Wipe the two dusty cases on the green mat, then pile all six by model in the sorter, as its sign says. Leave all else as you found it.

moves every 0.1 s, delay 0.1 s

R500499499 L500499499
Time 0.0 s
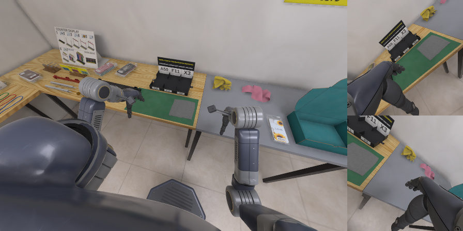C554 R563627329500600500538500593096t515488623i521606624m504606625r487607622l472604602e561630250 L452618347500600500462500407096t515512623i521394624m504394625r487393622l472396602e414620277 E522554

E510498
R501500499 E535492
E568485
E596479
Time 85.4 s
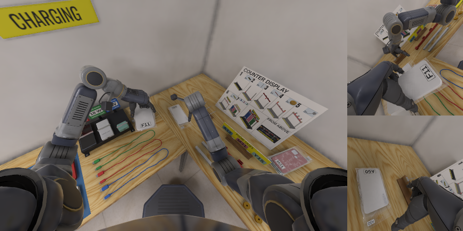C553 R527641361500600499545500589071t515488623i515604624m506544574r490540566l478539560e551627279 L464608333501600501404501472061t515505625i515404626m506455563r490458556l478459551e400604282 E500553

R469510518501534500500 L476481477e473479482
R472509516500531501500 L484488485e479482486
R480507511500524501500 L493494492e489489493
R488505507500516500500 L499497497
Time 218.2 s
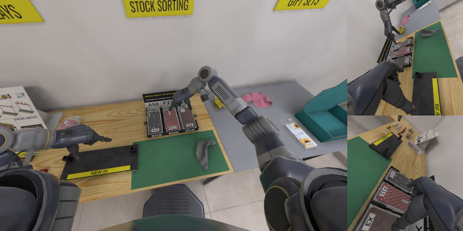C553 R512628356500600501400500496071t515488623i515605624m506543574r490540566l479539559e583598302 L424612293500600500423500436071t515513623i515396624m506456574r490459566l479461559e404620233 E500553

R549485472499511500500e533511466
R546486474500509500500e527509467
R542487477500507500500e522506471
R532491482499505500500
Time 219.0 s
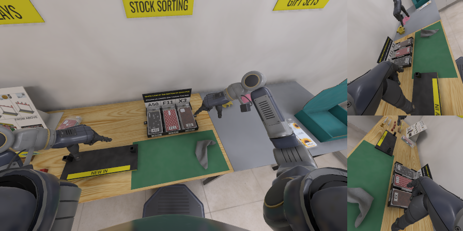C553 R543619340500600501402500517071t515488623i515605624m506543574r490540566l479539559e602604280 L424612294500600500423500436071t515513623i515396624m506456574r490459566l479461559e403620233 E500553

R500500499
hold
hold
hold
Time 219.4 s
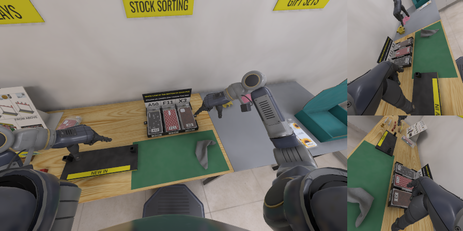C553 R543619339500600500402500517071t515488623i515605624m506543574r490540566l479539559e602604280 L424612293500600500423500436071t515513623i515396624m506456574r490459566l479461559e404620233 E500553

hold
hold
hold
hold
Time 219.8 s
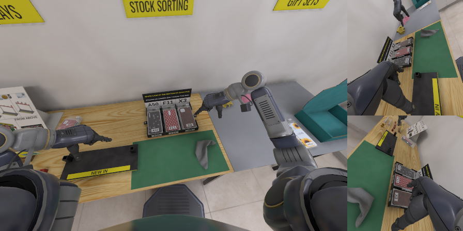C553 R543619339500600500402500517071t515488623i515605624m506543574r490540566l479539559e602604280 L424612293500600500423500436071t515513623i515396624m506456574r490459566l479461559e404620233 E500553

done
